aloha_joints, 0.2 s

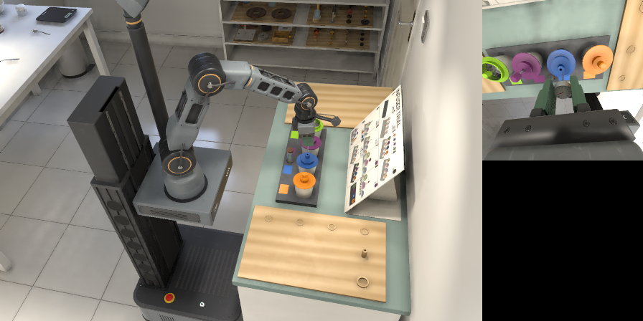R joints -27 20 105 -4 50 24, 469 200 198, 11 0 -99, 9 -100 1, 27. Torso joints 480. Base. Camera 566 -885 1268, -21 65 -73, 97 23 -8
[-0.473, 0.340, 1.836, -0.061, 0.865, 0.418, 0.28, 0.480, 0.000, 0.000, 0.000]

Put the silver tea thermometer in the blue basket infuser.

[-0.478, 0.347, 1.847, -0.059, 0.846, 0.422, 0.23, 0.480, 0.000, 0.000, 0.000]
